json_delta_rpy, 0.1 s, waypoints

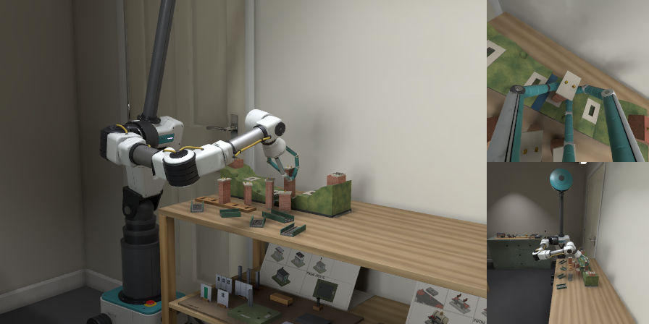R 538 246 905, 3 66 -75, 100 -6 -1, 12, tips 0 -23 199, 5 6 196, -5 6 196. Camera 1770 -1703 1390, -59 79 -18, 80 60 0

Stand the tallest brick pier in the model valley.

{"arm": {"position": {"x": -0.5, "y": 0.0, "z": -3.4}, "rotation": {"roll": 0.0, "pitch": 0.2, "yaw": 0.3}, "grip": 0.12, "thumb": {"thumb_x": 0.0, "thumb_y": 36.1, "thumb_z": -14.4}, "index": {"index_x": -5.1, "index_y": -25.3, "index_z": -8.0}, "middle": {"middle_x": 5.8, "middle_y": -25.1, "middle_z": -8.1}}}
